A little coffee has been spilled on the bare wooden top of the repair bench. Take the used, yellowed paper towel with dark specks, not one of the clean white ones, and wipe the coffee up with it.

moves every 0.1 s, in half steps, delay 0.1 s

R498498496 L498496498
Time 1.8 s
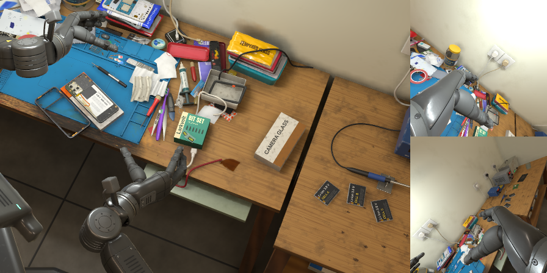C563 R488830404494532594600508504096t515488623i521606624m504606625r487607622l472604602e506826292 L459834483588543518529479407096t515512623i521394624m504394625r487393622l472396602e357839474

L500498498
L500502498502502504500
R500498498 L502508500506506508500
L504514504512510514500
L506522506516512518500
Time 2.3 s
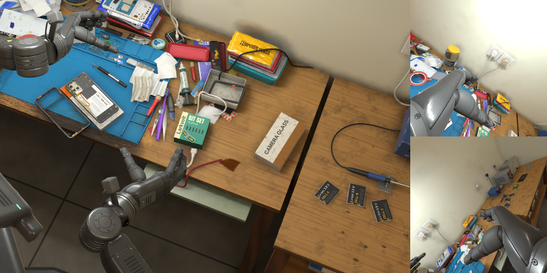C563 R488830404494533594600508504096t515488623i521606624m504606625r487607622l472604602e506826292 L460836484587547516527484405096t515512623i521394624m504394625r487393622l472396602e357840474

L506530508521516523500e498512498
L508538508525522529500e494516498
L510544508529526535500e496518500
L512552508531528539500e500522502
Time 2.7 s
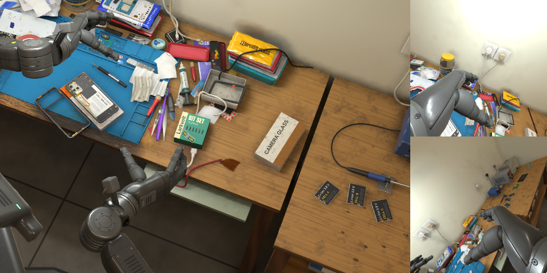C563 R488830404494533594600508504096t515488623i521606624m504606625r487607622l472604602e506826292 L461844486578561514514504401096t515512623i521394624m504394625r487393622l472396602e356843474

L512560508535532543500e502526502
L512564506537536545500
L512568504541538547500
L514572500543540549500e502524502
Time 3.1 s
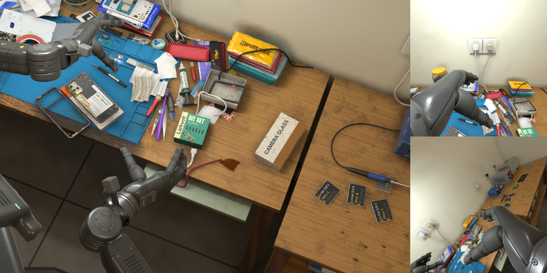C563 R488830404494533594600508504096t515488623i521606624m504606625r487607622l472604602e505825292 L463858488560579515485529405096t515512623i521394624m504394625r487393622l472396602e356848474

L516574498545544551500
L516576494547546553500
L516570490549548551500
L516568486549548549500
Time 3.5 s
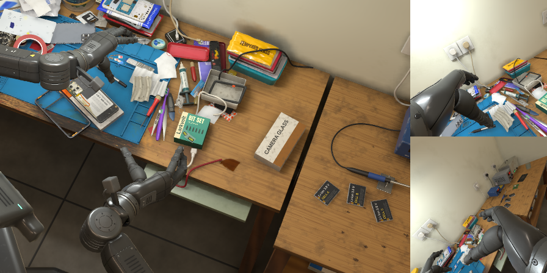C563 R488830404494533594600508504096t515488623i521606624m504606625r487607622l472604602e506826292 L466874488535589528445544429096t515512623i521394624m504394625r487393622l472396602e357846475

R498498496 L516564484547548545500
L516562482545546543500
L516556482543544539500
L516548482541542535500
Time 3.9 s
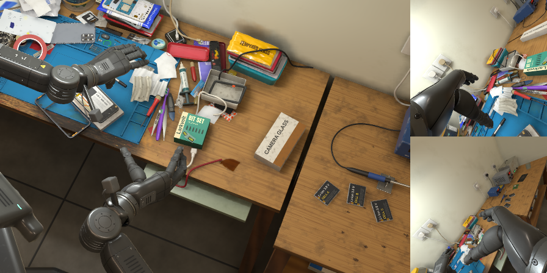C563 R488830404494533594600508504096t515488623i521606624m504606625r487607622l472604602e506826292 L468887486520586548414539466096t515512623i521394624m504394625r487393622l472396602e363833475

L516540482539540531500
L513534480535536527500
L512528482531530521500e514528512
L508520484524524515500
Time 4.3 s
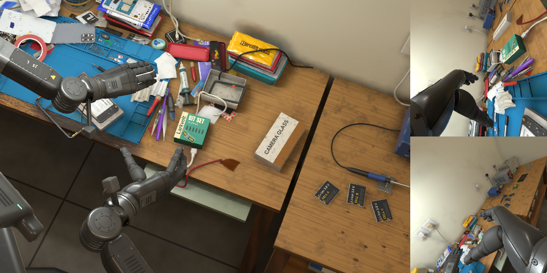C563 R488830404494533594600508504096t515488623i521606624m504606625r487607622l472604602e506825292 L471894483519575563403526498096t515512623i521394624m504394625r487393622l472396602e371829475

L502516492516516512500
L504506492510512508500
hold
L500498496
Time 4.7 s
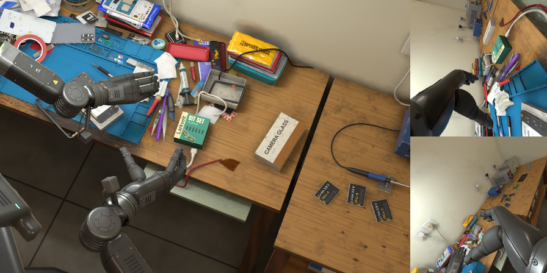C563 R488830404494533594600508504096t515488623i521606624m504606625r487607622l472604602e505825292 L472896482520571568402519509096t515512623i521394624m504394625r487393622l472396602e372831476

L498498498500500500500
hold
hold
hold
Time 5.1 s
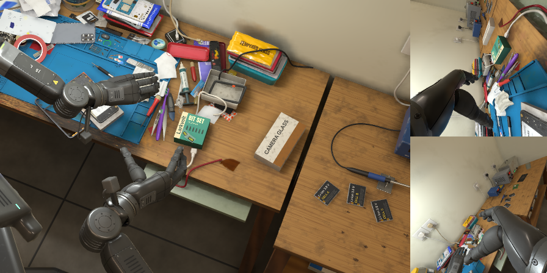C563 R488830404494533594600508504096t515488623i521606624m504606625r487607622l472604602e505825292 L472896482520571568402519509096t515512623i521394624m504394625r487393622l472396602e372831476

hold
hold
hold
hold
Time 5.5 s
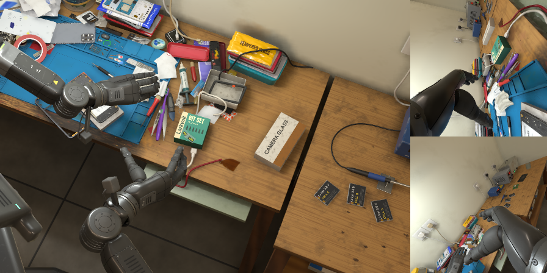C563 R488830404494533594600508504096t515488623i521606624m504606625r487607622l472604602e505825292 L472896482520571568402519509096t515512623i521394624m504394625r487393622l472396602e372831476

L498494496
hold
hold
hold
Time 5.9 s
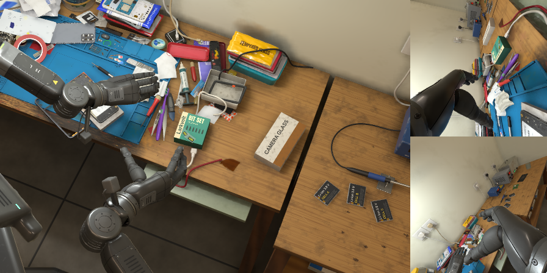C563 R488830404494533594600508504096t515488623i521606624m504606625r487607622l472604602e505825292 L472896482520571568402519509096t515512623i521394624m504394625r487393622l472396602e372831476

L500502500t500497501i500503501m500504500r500504500l500503502
L500508502t500491501i500509501m500509500r500510500l500507504
L500512504t500488501i500511501m500512500r500512500l500509504
L500512504t500489500i500512500m500512500r500512500l501509504
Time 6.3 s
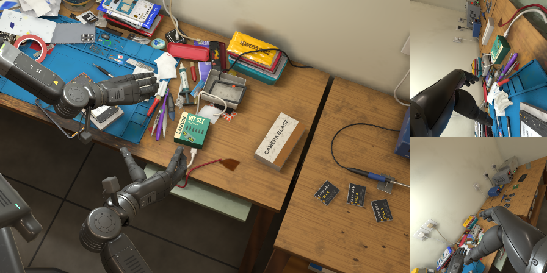C563 R488830404494533594600508504096t515488623i521606624m504606625r487607622l472604602e505825292 L472897482520571568402519509091t515506624i521401626m504400625r488400622l472400605e372831476

L502510504t500489500i500511500m500512500r500512500l501508503
L502512502t500488500i500511500m500512500r500512500l500509502
L500512502t500486500i500512500m500512500r500512500l500512502
L500512504t500488500i500511500m500512500r500512500l500514501
